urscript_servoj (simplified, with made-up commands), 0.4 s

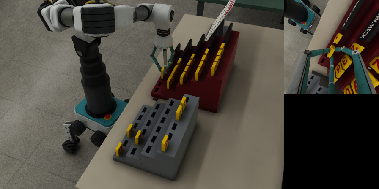R joints 119 21 -114 128 99 -66 91, 441 21 856, 0 0 -100, 99 15 0, 16, tips 0 -12 201, 14 8 201, -13 8 200. Torso joints 271. Base. Camera 984 -941 1772, -41 59 -70, 85 53 -5
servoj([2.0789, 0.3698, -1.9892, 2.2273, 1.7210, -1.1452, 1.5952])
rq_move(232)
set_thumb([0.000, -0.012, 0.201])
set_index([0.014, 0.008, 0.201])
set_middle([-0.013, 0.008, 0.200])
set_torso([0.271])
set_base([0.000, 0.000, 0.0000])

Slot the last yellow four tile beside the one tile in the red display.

servoj([2.0629, 0.3614, -2.0195, 2.2280, 1.6837, -1.1212, 1.6088])
rq_move(253)
set_thumb([0.000, -0.003, 0.198])
set_index([0.013, 0.002, 0.200])
set_middle([-0.011, 0.000, 0.199])
set_torso([0.269])
